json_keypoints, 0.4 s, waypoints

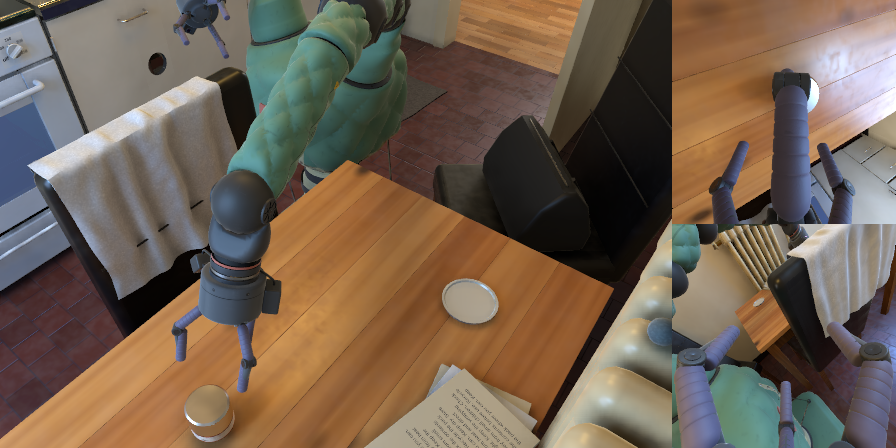R 287 -75 223, 43 86 -26, 90 -43 9, 102. L 771 443 93, 40 8 -91, 90 19 40, 102. Camera 978 813 757, -55 -44 -71, -62 78 -1
{"right": {"points": [235.6, -178.2, 254.2, 232.6, -48.6, 217.9, 342.4, -100.5, 228.6]}, "left": {"points": [723.4, 434.1, 203.1, 825.7, 454.7, 118.0, 716.5, 432.1, 68.7]}}

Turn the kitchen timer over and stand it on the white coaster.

{"right": {"points": [236.0, -177.9, 253.9, 233.0, -48.3, 217.7, 342.9, -100.2, 228.4]}, "left": {"points": [750.8, 439.9, 143.5, 853.1, 460.7, 58.6, 743.9, 438.0, 9.1]}}
